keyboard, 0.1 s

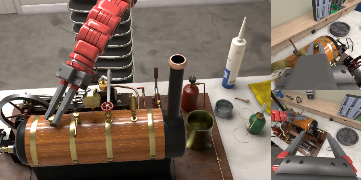R -461 466 646, 48 62 -62, -85 16 -50, 80. L -229 614 503, -45 51 -74, -86 -1 51, 16. Camera 1782, -2 72 70, 100 3 0

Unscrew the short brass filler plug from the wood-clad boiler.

R> a1 f1 s1 L> a3 r1 s2 q5 x16
